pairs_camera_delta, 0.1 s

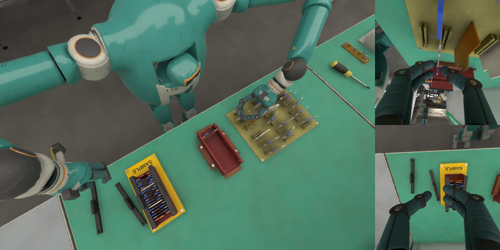R -253 153 460, 3 36 93, 85 -50 17, 21, tips 0 -20 145, 12 18 147, -12 18 147. L 234 -44 701, -53 60 60, 58 77 -26, 12, tips 0 15 145, 12 -14 147, -12 -14 147. Base. Camera 713, -3 -36 -93

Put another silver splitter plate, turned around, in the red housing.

R: position x=+0 y=+0 z=+0 grip=+1 thumb thumb_x=+0 thumb_y=+0 thumb_z=+0 index index_x=+0 index_y=+1 index_z=+0 middle middle_x=+0 middle_y=+1 middle_z=+0 | L: position x=+0 y=+1 z=+2 rotation rx=+0.0 ry=+0.1 rz=-0.1 grip=-1 thumb thumb_x=+0 thumb_y=+0 thumb_z=+0 index index_x=+0 index_y=+0 index_z=+0 middle middle_x=+0 middle_y=+0 middle_z=+0 | base forward=+0 left=+0 turn_left=+0.0
